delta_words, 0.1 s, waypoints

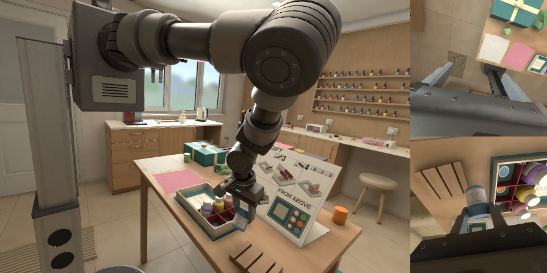R 152 356 514, 18 96 20, -69 -2 72, 44. L -325 -62 1262, 0 100 0, 61 0 -79, 110. Base. Camera 466, 2 22 97, 100 -8 0

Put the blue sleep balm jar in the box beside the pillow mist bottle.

R left 15 up 1 away 4 tipaway 7 ccw 12 tipright 3 close 9 L right 0 B500500500
